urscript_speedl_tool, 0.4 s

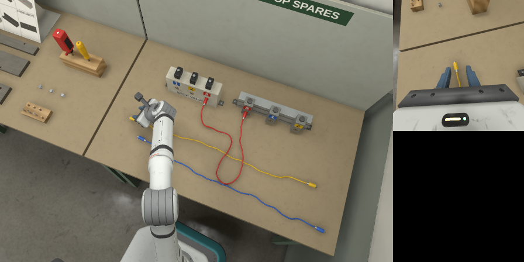R -247 1161 522, -57 75 33, 51 1 86, 36. Camera 1250, 0 93 36, 100 0 0

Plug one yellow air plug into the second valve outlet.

speedl(in_tool([-0.001, -0.018, 0.049, 0.23, 0.01, -0.28]), a=5)
rq_move(171)
